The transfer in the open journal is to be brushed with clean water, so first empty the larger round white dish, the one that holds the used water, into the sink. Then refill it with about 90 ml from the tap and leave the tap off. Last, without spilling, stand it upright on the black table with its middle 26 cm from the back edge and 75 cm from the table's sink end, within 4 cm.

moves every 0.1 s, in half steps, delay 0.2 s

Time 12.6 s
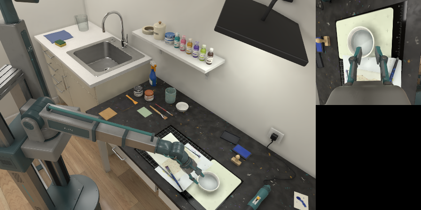C541 R559778425555582487432536436036e503728439

R492500402500512500500 B494505523
R492500404498512500500 B495505523
R492500404498510500500 B495505522
R491502406498510500500 B495505522
R489500406500510500500 B495505522
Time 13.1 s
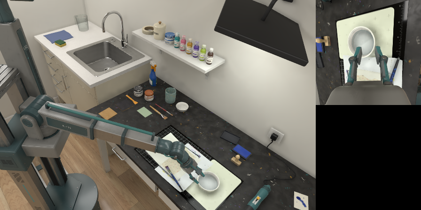C541 R559778426555582486432536436036e504728440

R491500408500510500500 B495505521
R490500410500510500500 B495505520
R492500414500510500500 B495505520
R491500416500510500500 B496505520
R492500420500510500500 B496504519
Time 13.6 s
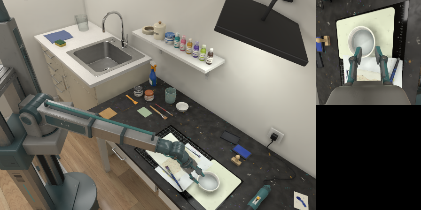C541 R559778426556582487432536436036e504728440

R491500419500510500500 B496504518
R490498421500508500500 B497505518
R493500425498508500500 B497504517
R494500429498508500500 B497504517
R491500428500508500500 B497504516
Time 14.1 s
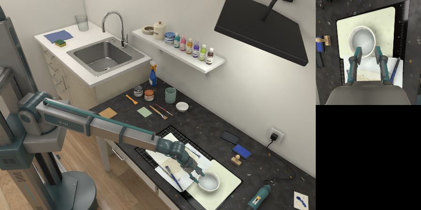C541 R560778427556582487432536436036e504728441

R494502437500508500500 B497504515
R493500436500508500500 B498504514
R493500440500508500500 B498503514
R493500444500506500500 B498503513
R493500446500506500500 B498503512
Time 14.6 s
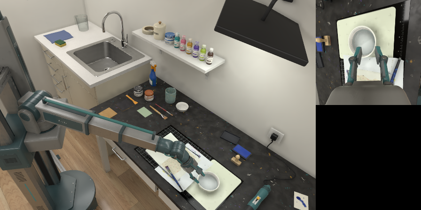C541 R560778427556582487432536436036e504728441

R495500450500506500500 B498503511
R495500452 B498503510
R494500458500504500500 B498502510
R494500462500504500500 B499502509
R496500464500504500500 B499502508
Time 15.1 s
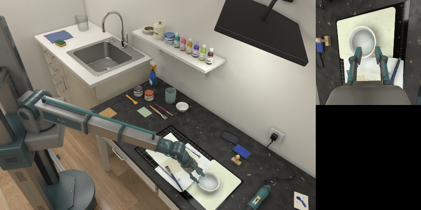C541 R560778427556582487432536436036e504728441

R497500469498504500500 B499502507
R495498470 B499502506
R497500477500502500500 B499501505
R497500479500502500500 B500501505
R498500483 B500501504
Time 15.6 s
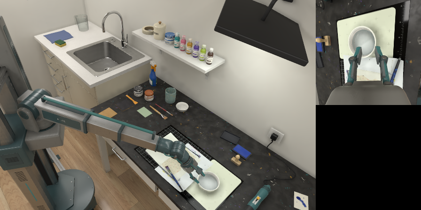C541 R560778426556582487432536436036e504728441

R499500487500502500500 B499501503
R499500489
R500500494
hold
hold
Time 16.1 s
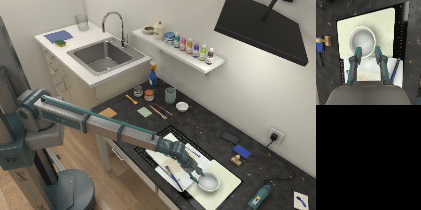C541 R560778426556582487432536436036e504728441

hold
hold
E498500
E484499
E458498
E424496
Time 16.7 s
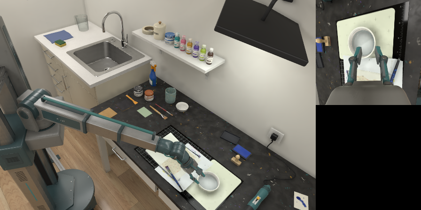C541 R560778426556582487432536436036e504728441

E393495
E369494
E357493
E356493
E367493
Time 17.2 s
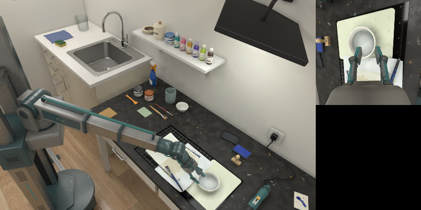C541 R560778426556582487432536436036e504728441

E390495
E423496
hold
hold
hold
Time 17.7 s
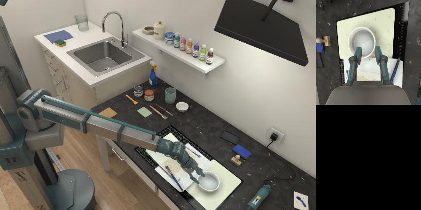C541 R560778426556582487432536436036e504728441

hold
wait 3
R502508497
R503518492
R510536485500502500500
R513550480
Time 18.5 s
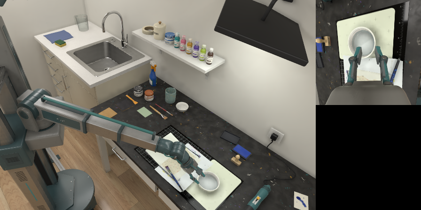C541 R560779426556582487432536436036e505730441

R516556480500502500500
R518552484500502500500
R517544488
R517536491
R515526494
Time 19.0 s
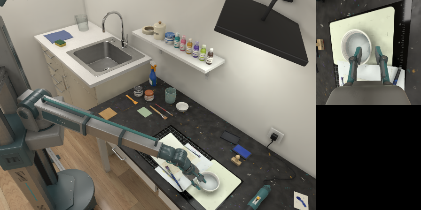C541 R563789422555582486431536437036e509739437

R510518497
R506510499
hold
R500502500
R500500500500500500464
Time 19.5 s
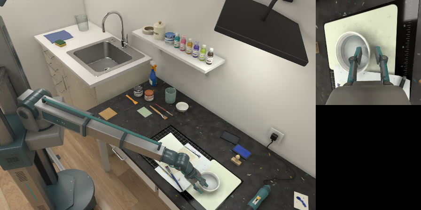C541 R566794421556582486431536437036e511743437

hold
R500500500
hold
hold
hold
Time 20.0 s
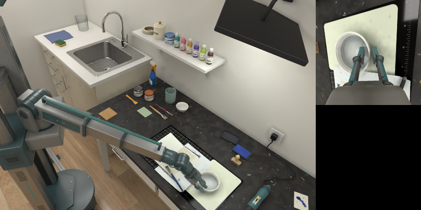C541 R566794421556582486431536437009e511743437

hold
hold
hold
hold
hold
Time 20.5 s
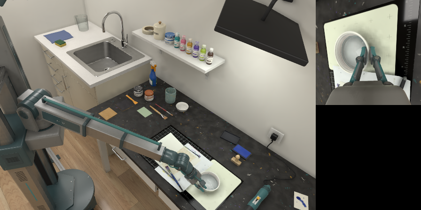C541 R566794421556582486431536437008e511743437

hold
R500494500
R500486500
R500472500
R499462502
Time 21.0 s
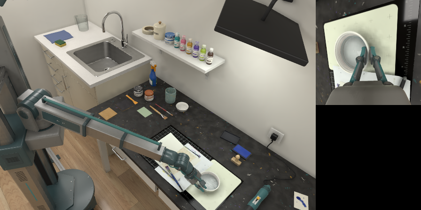C541 R566794421555582486431536437008e511742437

R499454502
R500454500
R500462500
R500474500
hold
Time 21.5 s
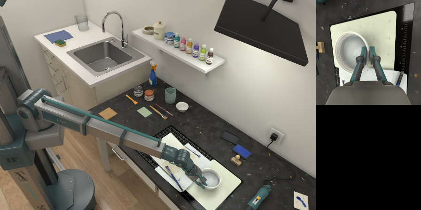C541 R566785421555582486431536437008e511734437

hold
hold
hold
R498496506
R496494512
